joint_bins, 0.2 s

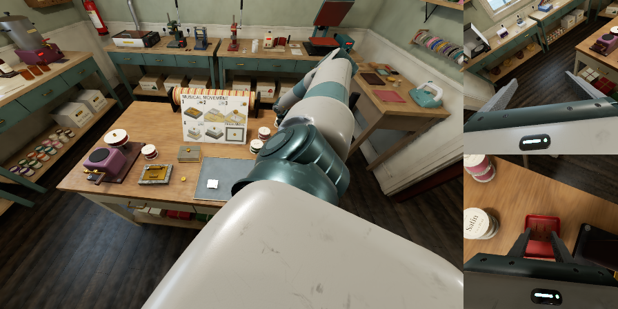R joints 37 93 -96 73 -94 50 132, 144 -885 59, -35 -27 -90, -60 80 0, 53. L joints -24 71 77 142 -96 93 24, 412 505 557, 81 4 -59, -7 -99 -16, 128. Torso joints 929. Base. Head -59 51. Camera 91 -66 769, 32 -54 -78, -86 -51 0

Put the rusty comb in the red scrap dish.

128 127 128 127 128 127 128 83 128 128 128 128 128 128 128 255 128 128 128 128 128 128
